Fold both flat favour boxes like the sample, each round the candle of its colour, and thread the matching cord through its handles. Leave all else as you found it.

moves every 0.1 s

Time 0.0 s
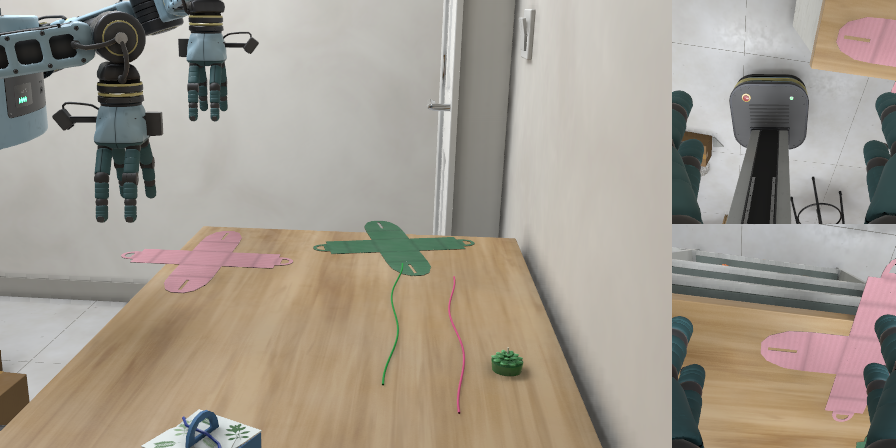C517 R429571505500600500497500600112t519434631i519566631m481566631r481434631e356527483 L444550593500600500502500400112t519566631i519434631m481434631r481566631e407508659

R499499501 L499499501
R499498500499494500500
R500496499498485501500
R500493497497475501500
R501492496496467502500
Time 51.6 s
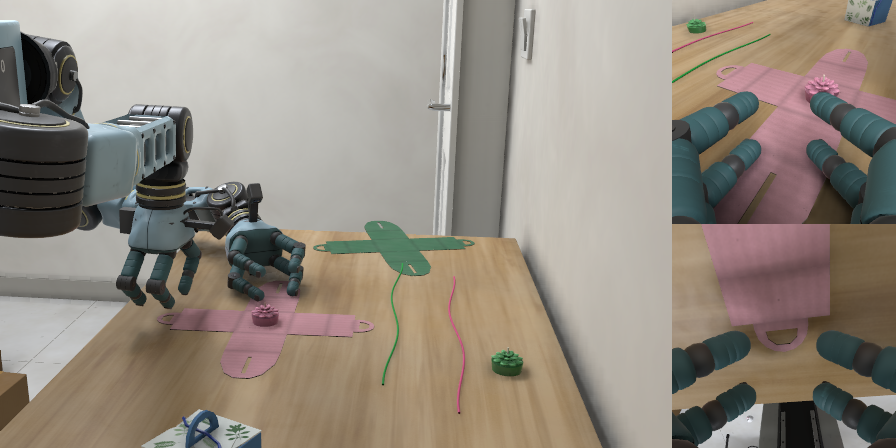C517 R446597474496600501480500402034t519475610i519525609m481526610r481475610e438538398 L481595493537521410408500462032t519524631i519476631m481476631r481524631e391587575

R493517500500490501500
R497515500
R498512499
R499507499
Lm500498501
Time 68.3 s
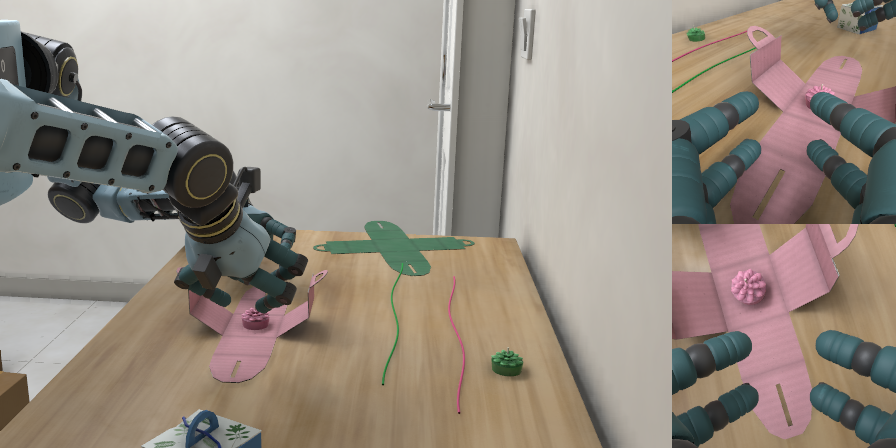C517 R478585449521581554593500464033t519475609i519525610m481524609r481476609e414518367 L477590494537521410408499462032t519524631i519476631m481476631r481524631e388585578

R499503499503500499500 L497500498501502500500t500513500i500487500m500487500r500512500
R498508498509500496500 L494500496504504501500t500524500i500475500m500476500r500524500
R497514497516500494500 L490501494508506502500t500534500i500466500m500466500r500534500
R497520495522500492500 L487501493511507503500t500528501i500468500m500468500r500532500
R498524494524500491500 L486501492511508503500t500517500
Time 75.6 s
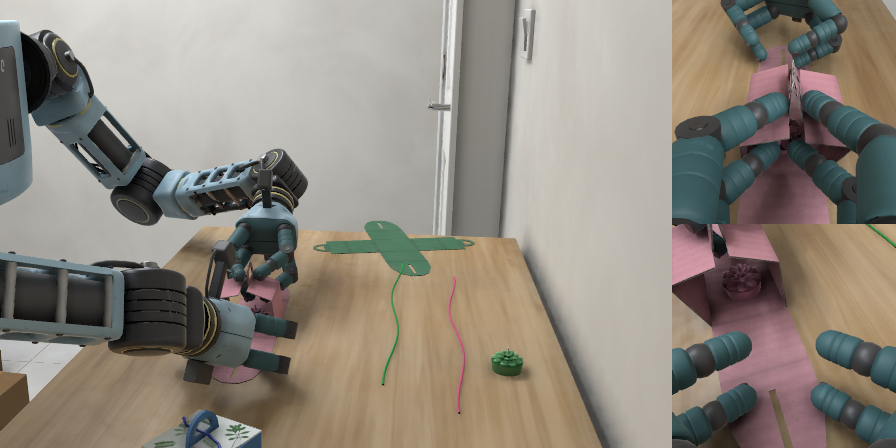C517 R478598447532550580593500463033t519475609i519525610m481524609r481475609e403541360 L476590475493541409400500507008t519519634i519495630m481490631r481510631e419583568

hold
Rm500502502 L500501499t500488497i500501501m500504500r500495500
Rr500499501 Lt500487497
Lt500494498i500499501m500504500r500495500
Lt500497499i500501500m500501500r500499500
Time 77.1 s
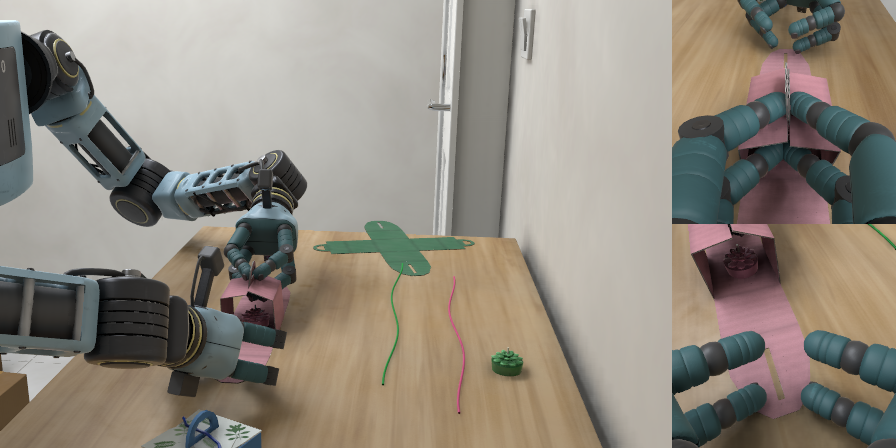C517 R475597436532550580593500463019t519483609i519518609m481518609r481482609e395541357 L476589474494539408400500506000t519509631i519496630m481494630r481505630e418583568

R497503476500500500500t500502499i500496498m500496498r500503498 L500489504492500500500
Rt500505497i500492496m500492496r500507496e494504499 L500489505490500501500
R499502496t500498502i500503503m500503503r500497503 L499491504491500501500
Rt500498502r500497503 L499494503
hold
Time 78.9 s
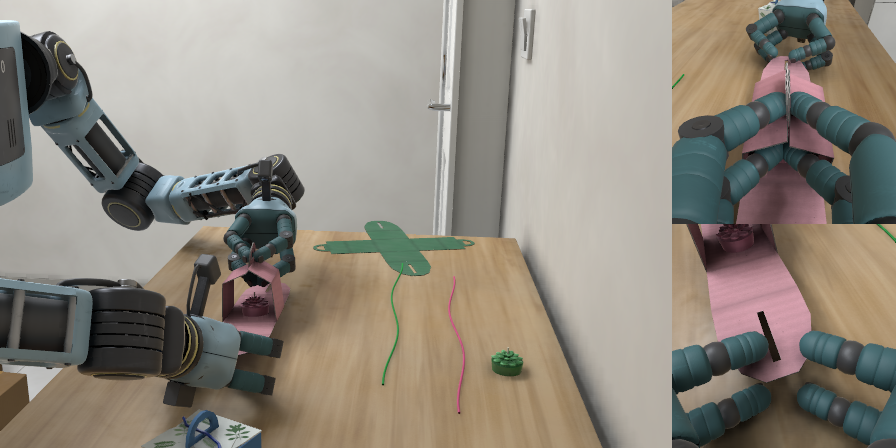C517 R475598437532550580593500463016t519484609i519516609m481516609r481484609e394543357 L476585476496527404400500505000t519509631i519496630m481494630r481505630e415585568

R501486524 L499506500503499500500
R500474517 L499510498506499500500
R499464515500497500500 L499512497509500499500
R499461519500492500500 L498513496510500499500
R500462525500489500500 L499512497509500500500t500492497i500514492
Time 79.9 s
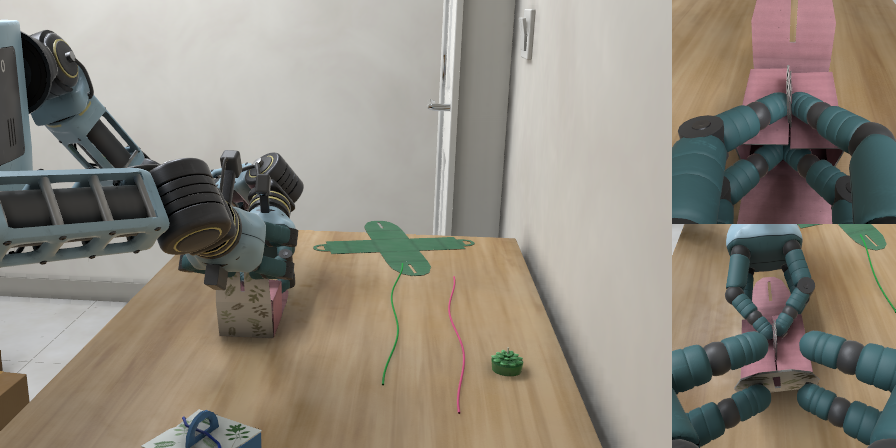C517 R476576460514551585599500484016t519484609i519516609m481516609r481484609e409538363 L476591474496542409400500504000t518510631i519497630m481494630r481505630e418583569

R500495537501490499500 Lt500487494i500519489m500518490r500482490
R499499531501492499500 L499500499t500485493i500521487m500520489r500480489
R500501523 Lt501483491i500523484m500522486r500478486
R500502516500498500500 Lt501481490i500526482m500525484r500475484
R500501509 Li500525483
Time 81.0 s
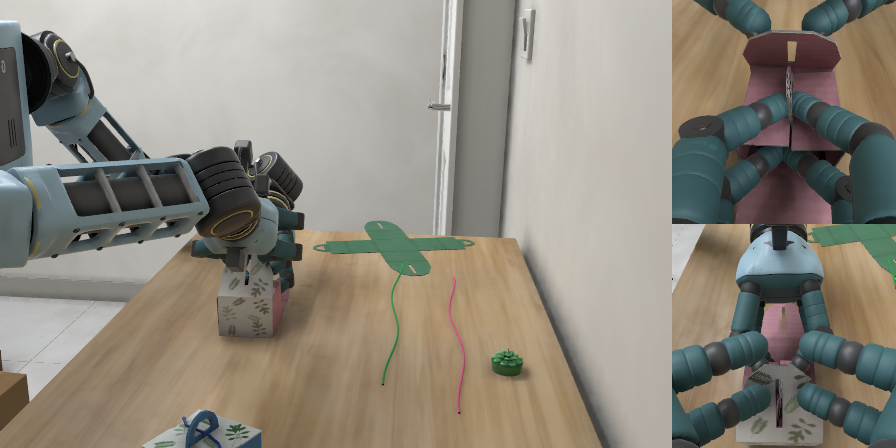C517 R476576472506550586600500493016t519484609i519516609m481516609r481484609e418540370 L476591474496542409400500504000t519509631i519498629m481494630r481504630e418583569

hold
L498500500
hold
hold
hold
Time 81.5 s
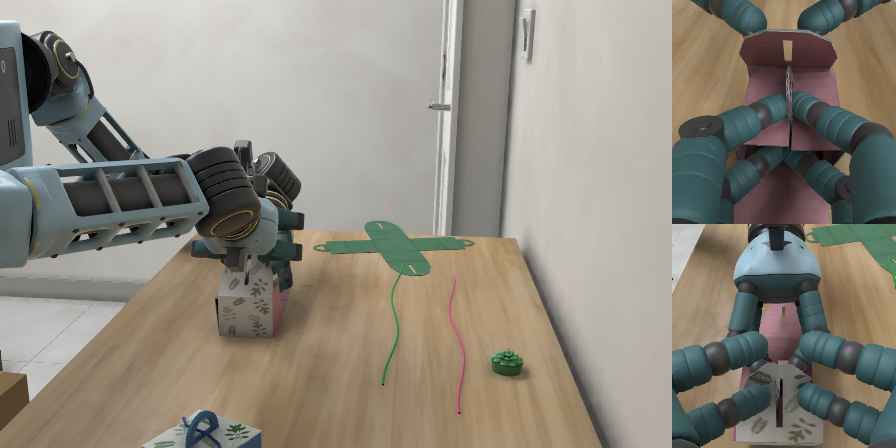C517 R476576472506550586600500493016t519484609i519516609m481516609r481484609e418540370 L475591474496542409400500504000t519509631i519498629m481494630r481504630e417583569

R497501503
R495502505500499500500 L499501500
R495504507
R497505507
R499505508
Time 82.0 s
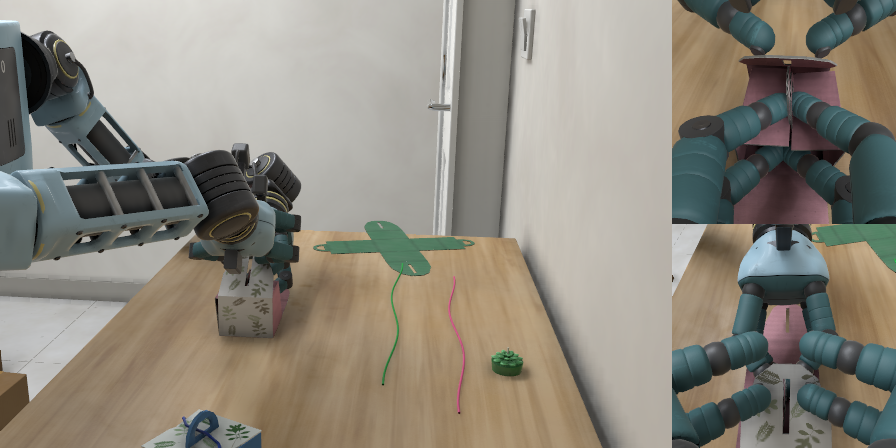C517 R475577473506550586600500493016t519484609i519516609m481516609r481484609e419540371 L475592474496542409400500504000t519509631i519498629m481494630r481504630e417583569

R500505507
R500506507
R499506506
hold
R499502503
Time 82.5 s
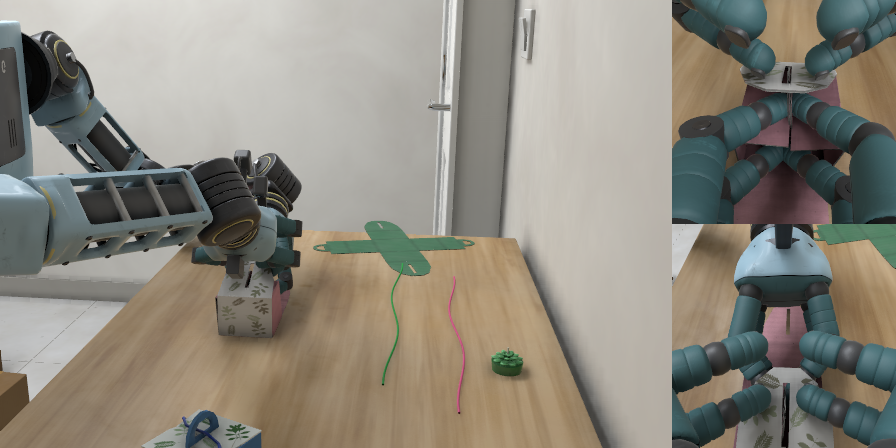C517 R475579476506550586600500493016t519484609i519516609m481515608r481484608e420542373 L475592474496542410400500504000t518509631i519498629m481494630r481504630e417583569

Rm500501501
R499501501
Rr500499501
hold
R499499499m500502502r500499502
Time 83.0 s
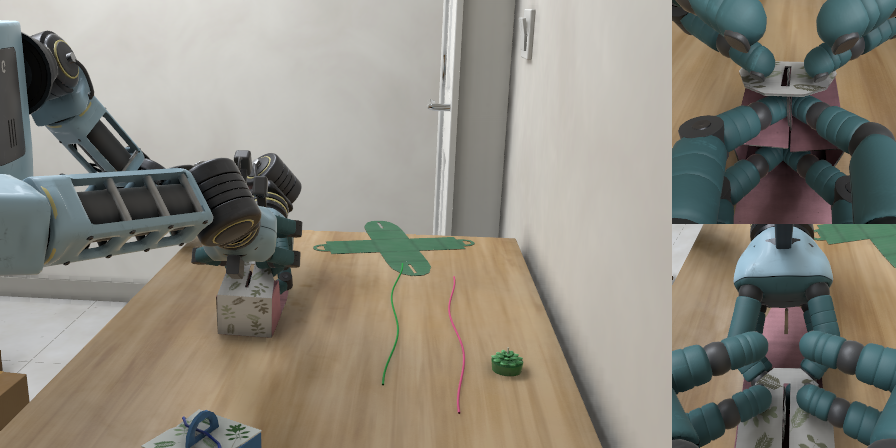C517 R475580476506550586600500493016t519484609i519516609m481515608r481484608e420542373 L475592474496542410400500504000t518509631i519498629m481494630r481504630e417583569

R499497497
R499494496
R499494495
R499494495r500499501 L500500500
Rm500500499r500500499 L501501500
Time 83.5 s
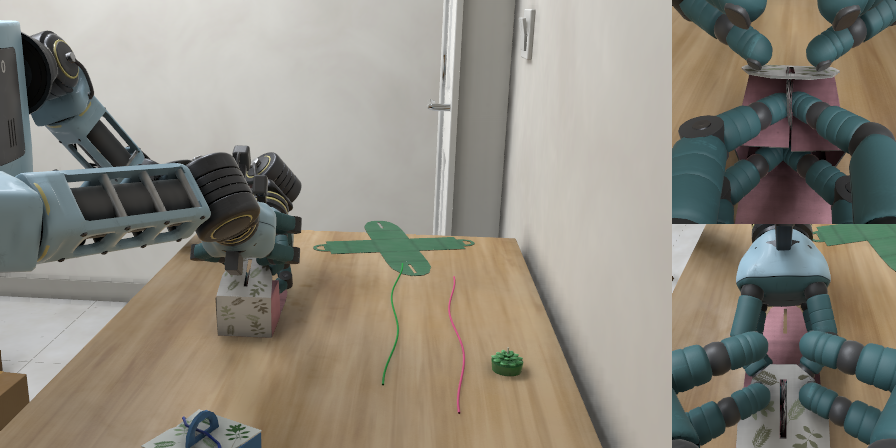C517 R475578474506550586600500493016t519484609i519516609m481517610r481484610e420541372 L475592474496542409400500504000t519509631i519498629m481494630r481504630e417583569

Rm500499499
hold
L500500500
hold
hold
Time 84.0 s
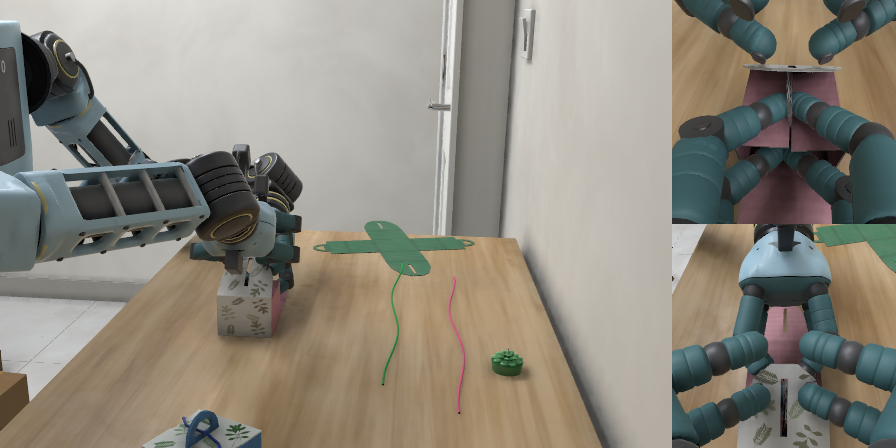C517 R475578474506550586600500493016t519484609i519516609m481516609r481484609e419541371 L476592474496542409400500504000t519509631i519498629m481494630r481504630e418583569

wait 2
R499500501 L499500500
R499501502
R499502502
R499503503500501499500
R499504504
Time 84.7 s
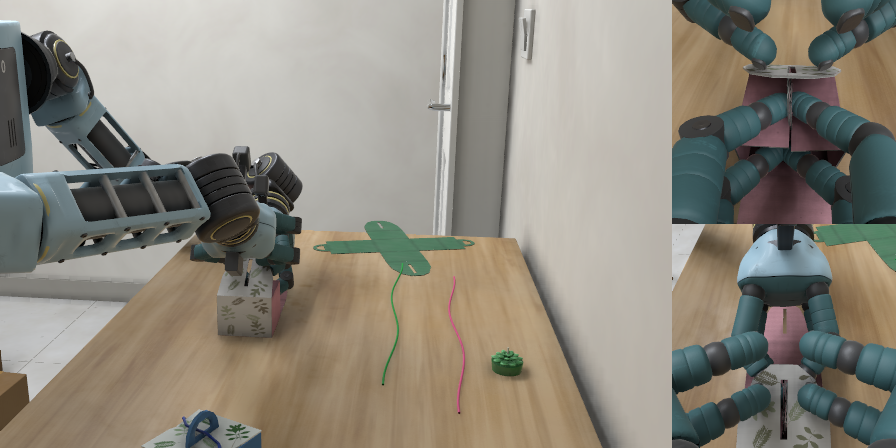C517 R475578475506550586600500493016t519484609i519516609m481516609r481484609e420541372 L476592474496542409400500504000t519509631i519498629m481494630r481504630e418583569

R499505505
R499505505 L499500500
R500504504
hold
R499500501
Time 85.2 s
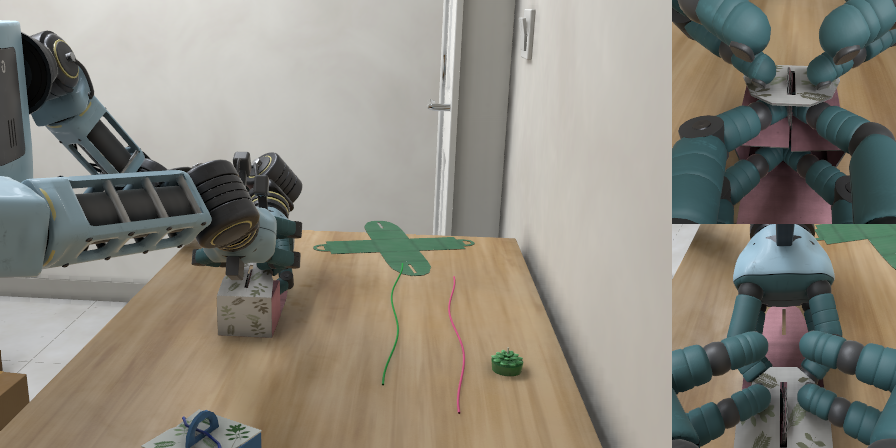C517 R475580476507550586600499493016t519484609i519516609m481516609r481484609e420542373 L476592474496542409400500504000t519509631i519498629m481494630r481504630e418583569

hold
hold
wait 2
R500500500500499501500 L499500500t500491496i500513493m500513493r500487493
L499499500t500499500i500499500m500501500r500501500
Lt500502500i500498500m500498500r500502500
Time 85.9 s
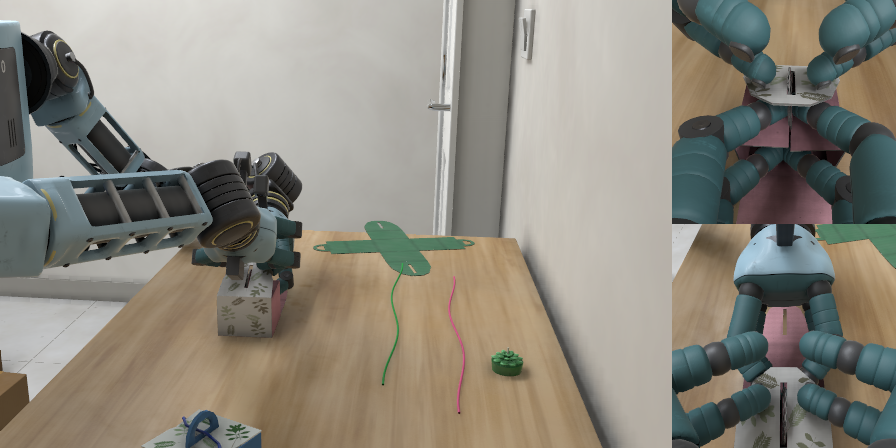C517 R475580476506550586600500493016t519484609i519516609m481516609r481484609e421542373 L476592474496542409400500504000t519509631i519497629m481494630r481505630e418583569

L499498502t500504500i500496500m500496500r500504500
L499498506t500507500i500491501m500493500r500507500
L500497512t500507499i500488501m500493500r500508500
R499500501 L500495520i500488501
L501494527t500501500i500494501m500497501
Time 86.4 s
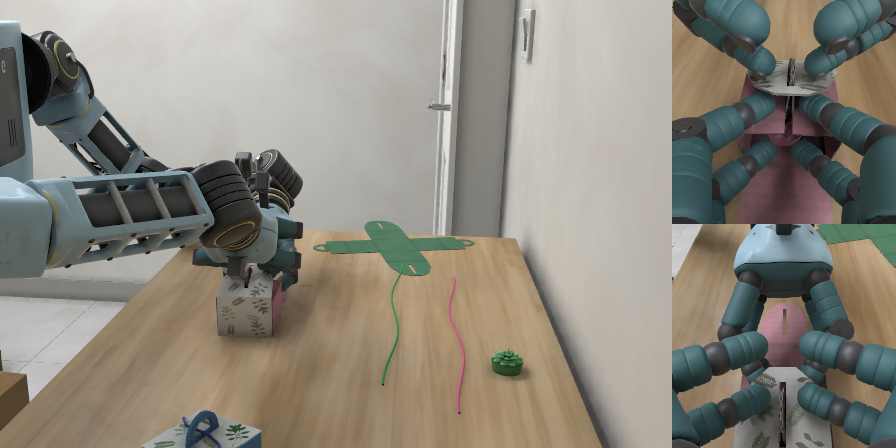C517 R475580476505550586600500494016t519484609i519516609m481516609r481484609e421542373 L476591478496543410400500504017t519518631i519485630m481486630r481514630e417583571

R499502503 L502494533502498500500t500498501i500499501m500498501r500502501
R499504503 L503496537504495500500
R499507504 L503498543505491500500t500499500i500501500
R499508504 L503500548505487500500e475488528
R499508504 L502504551504484500500
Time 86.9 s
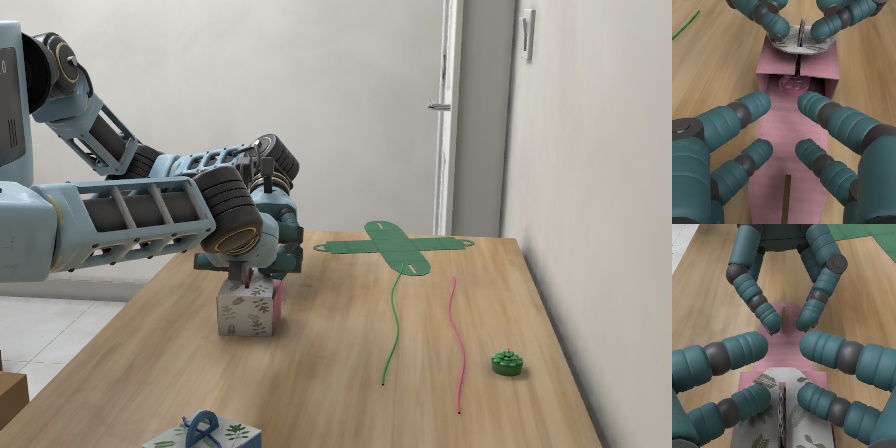C517 R475582477505550586600500494016t519484609i519516609m481516609r481484609e421543374 L478589494504547412400500495016t519516631i519484631m481484631r481516631e411578581

R499507503 L502508549504483500500
R499506502 L502511543503486500500
R499506501 L502512535502489500500
R499505501m500501500 L501509522
R499504500e501499501 L500505511
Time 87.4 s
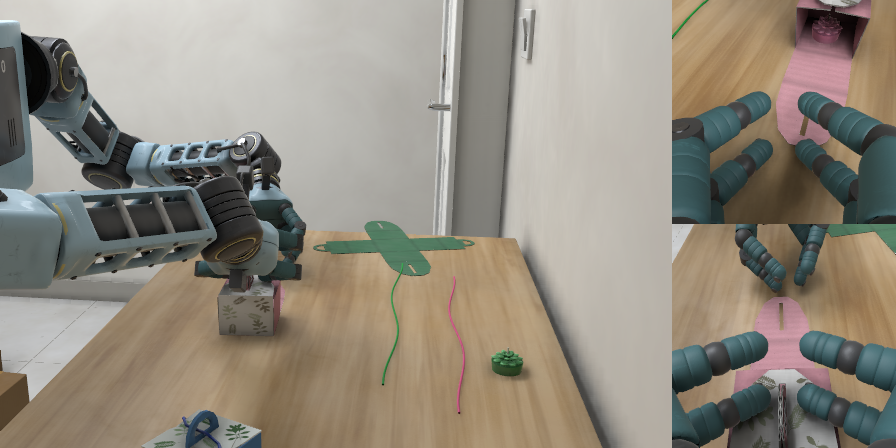C517 R475585479505550586600500494016t519484609i519516609m481516609r481484609e422545375 L479594511520550416403500477016t519516631i519484631m481484631r481516631e399574590

R499503500
Rm500501501r500500501
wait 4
L500500499
Rm500501502
Rr500499502
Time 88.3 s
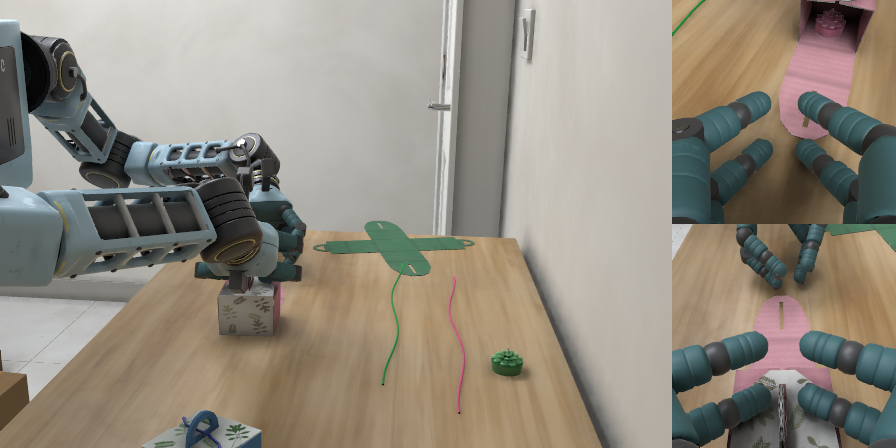C517 R475585479506550586600500493016t519484609i519516609m481516609r481484609e422544375 L479594511521550416403500476016t519516631i519484631m481484631r481516631e399574590

hold
hold
R498497500501499500500t500490501i500510501m500512502r500488502 L495500504500498500500
R498493497501498500500m500514502r500486502 L491500507500497501500
R497490484504500500500t500492501m500515502r500485502 L491500507
R497490468506502499500m500506501r500494501
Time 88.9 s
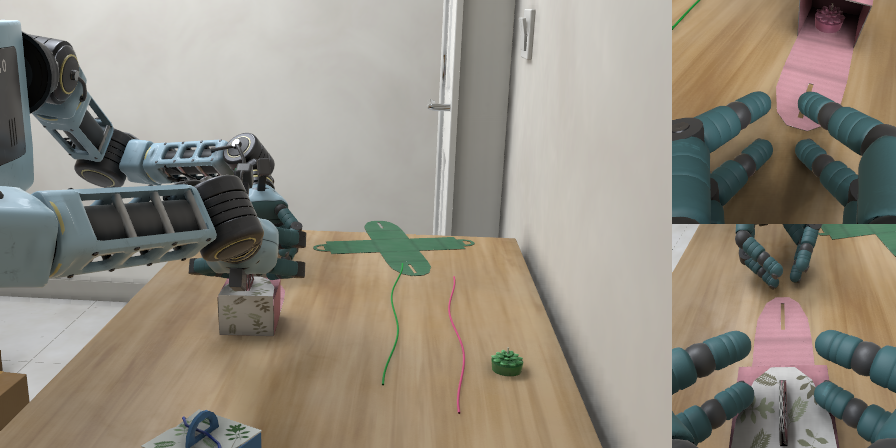C517 R475583476505549587600500494034t519475610i519525610m481527611r481473611e421544374 L477594514523550416404499473016t519516631i519484631m481484631r481516631e396573591

R496494456m500500499r500500499
R496500453r500501499
R497509465m500499499
R498517480
R499522495
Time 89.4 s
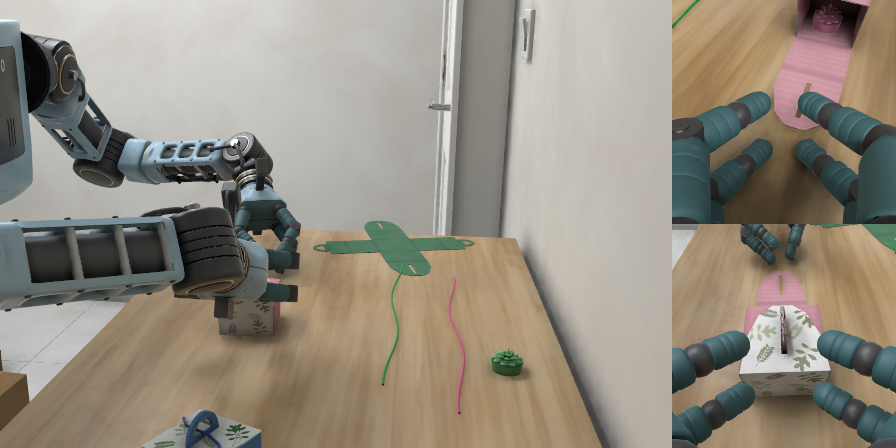C517 R474585462507545589600500492035t519474610i519526610m481526610r481474610e411546366 L477594513523550417404499473016t519516631i519484631m481484631r481516631e395572591

R500522503
R500520508e506506506
R499516509
R499511507
R499506504
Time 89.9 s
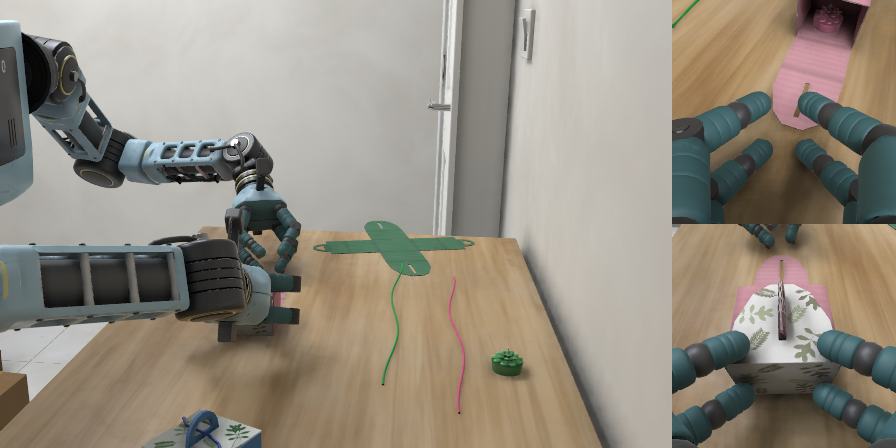C517 R474593464507545589600500493035t519474610i519526610m481526610r481474610e413549369 L477594513523550416404499473016t519516631i519484631m481484631r481516631e395573591

R499503501
R499501498
R499501496
R499501494
R499501493
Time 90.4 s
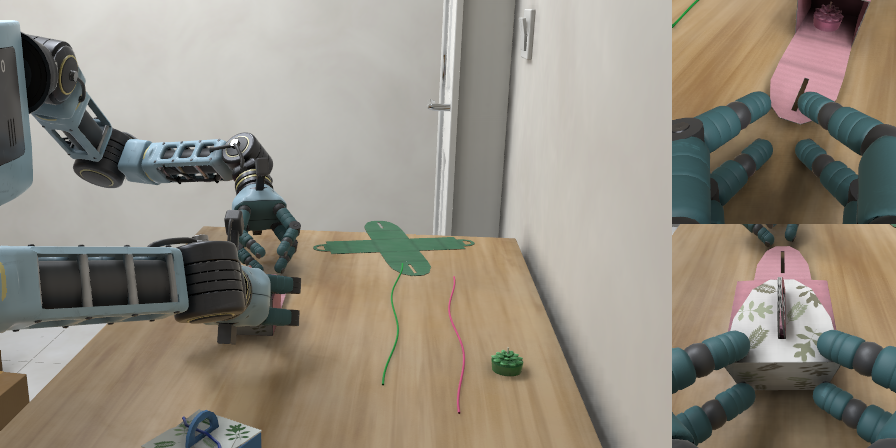C517 R474593464507545589600500493035t519474610i519526610m481526610r481474610e412549368 L477594514523550416404499473016t519516631i519484631m481484631r481516631e395573591

R499501494
hold
Ri500501501
R499502499
hold
Rt500499501
hold
L499500494
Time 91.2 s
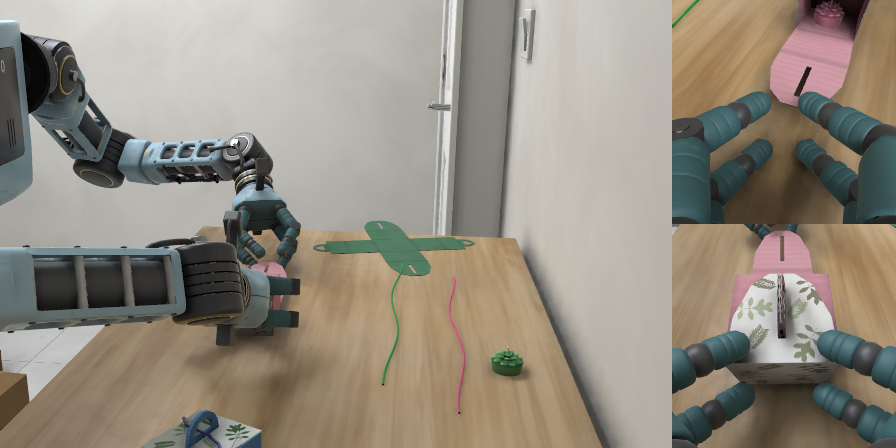C517 R474593462507545589600500493035t519474610i519526610m481526610r481474610e412549368 L477594513523550416404499473016t519516631i519484631m481484631r481516631e395573591

L498500484500500499500
L498500474
L498500468
L498493471
R499502500 L498481480
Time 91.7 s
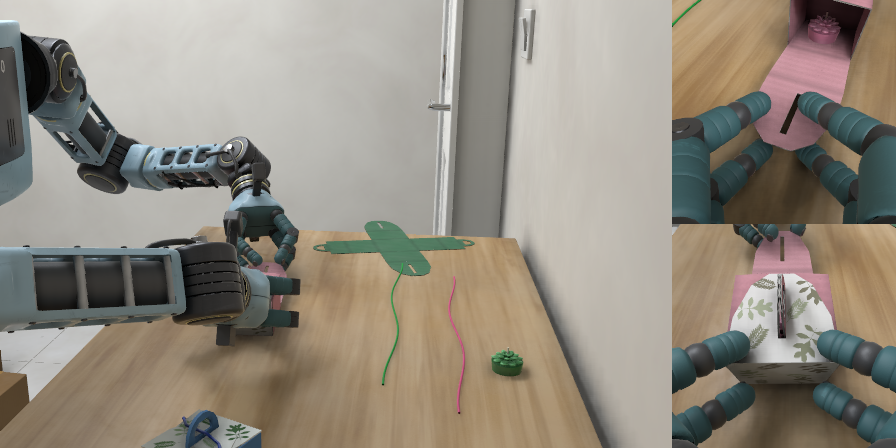C517 R474593462507545589600500493035t519474610i519526610m481526610r481474610e412549368 L477594504523550416404500473016t519516631i519484631m481484631r481516631e399575589

R499502502 L499469485500502500500
R499502504 L499462485500506500500
R499502506 L499462479500510500500
R499502506 L498463473500512500500
R499502505 L498468467500512500500
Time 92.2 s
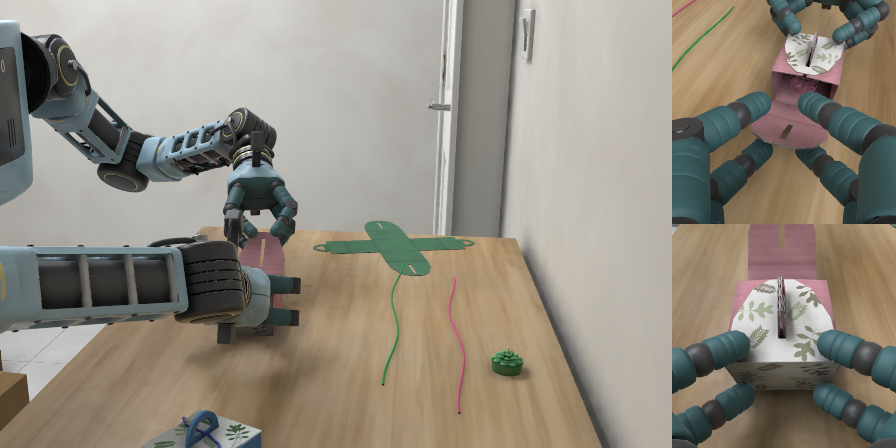C517 R474593464507545589600500493035t519474610i519526610m481526610r481474610e413549369 L476580496516550415402500482016t519516631i519484631m481484631r481516631e409574587

L497473463500512500500
L498480460500512500500
Ri500502501 L497486459499512500500
R499501501 L498492462499511500500
L498497467499509499500
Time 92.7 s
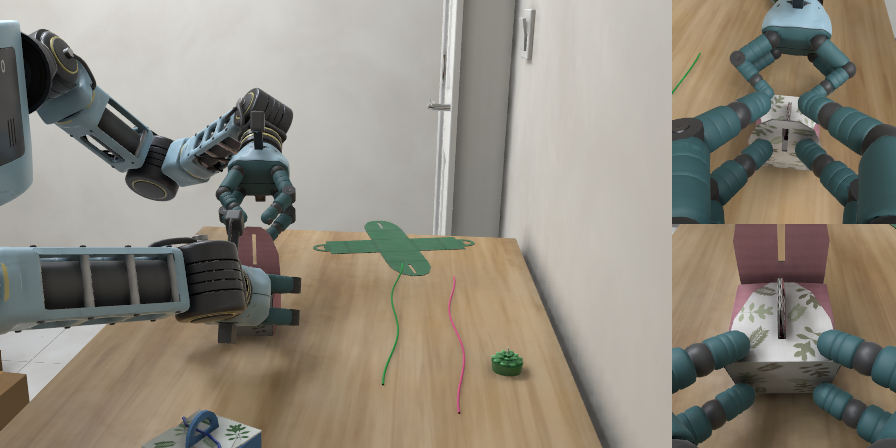C517 R474593464507545589600500493035t519474610i519526610m481526610r481474610e413549369 L475572480501550414400500499016t519516631i519484631m481484631r481516631e423575576

L498501472500507499500e516506475
L498504476
Rt500498501 L498506481500501500500
L498507485
L498509489
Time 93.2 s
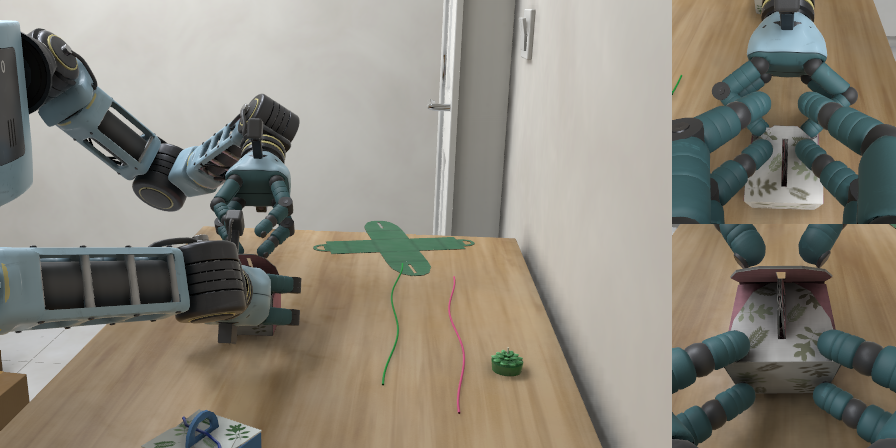C517 R474593465507545589600500493036t519474610i519526610m481526610r481474610e413549369 L475574470496550414400500505016t519516631i519484631m481484631r481516631e428577568

L498509491
L499507493
hold
hold
hold
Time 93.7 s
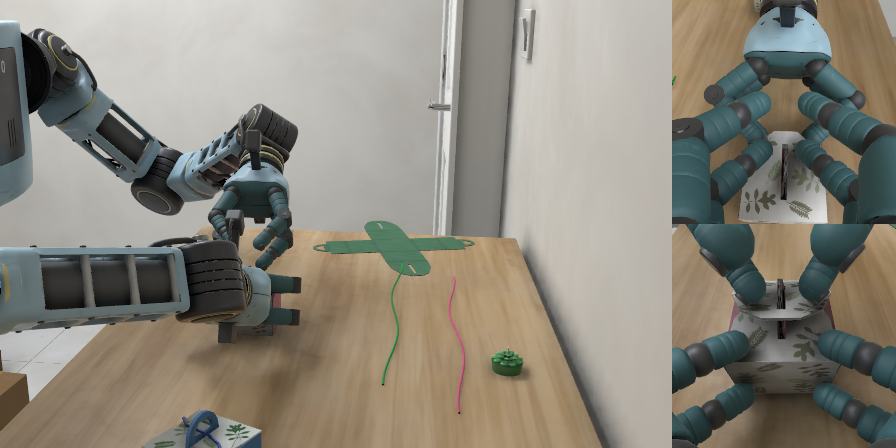C517 R474593465507545589600500493036t519474610i519526610m481526610r481474610e413549369 L475577467496550414400500505016t519516631i519484631m481484631r481516631e428578566

hold
hold
L499500501
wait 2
L499503500
Rt501499500 L499507498
L498509497
